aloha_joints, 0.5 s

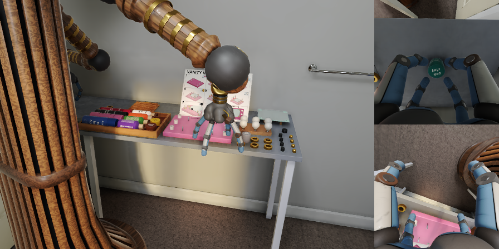R joints 98 67 -122 120 53 -77 -57, 410 -458 95, 0 0 -100, 0 100 0, 195, tips 0 -110 179, 109 0 179, 0 109 179, -109 0 179. L joints -15 43 95 96 -42 -91 -107, 461 607 60, 0 -1 -100, -91 41 0, 64, tips 0 41 179, 42 0 179, 0 -42 179, -42 0 179. Torso joints 500. Base. Camera -580 -943 653, 77 50 -40, 55 -84 2
[-0.263, 0.744, 1.663, 1.682, -0.738, -1.597, -1.871, 0.33, 0.000, 0.041, 0.179, 0.042, 0.000, 0.179, 0.000, -0.042, 0.179, -0.042, 0.000, 0.179, 1.719, 1.161, -2.136, 2.089, 0.920, -1.338, -1.002, 1.00, 0.000, -0.110, 0.179, 0.109, 0.000, 0.179, 0.000, 0.109, 0.179, -0.109, 0.000, 0.179, 0.500, 0.000, 0.000, 0.000]

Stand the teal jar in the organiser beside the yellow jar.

[-0.268, 0.743, 1.682, 1.667, -0.729, -1.567, -1.879, 0.24, 0.000, 0.033, 0.179, 0.034, 0.000, 0.179, 0.000, -0.032, 0.179, -0.032, 0.000, 0.179, 1.719, 1.161, -2.135, 2.089, 0.921, -1.339, -1.002, 1.00, 0.000, -0.110, 0.179, 0.109, 0.000, 0.179, 0.000, 0.109, 0.179, -0.109, 0.000, 0.179, 0.499, 0.000, 0.000, 0.000]
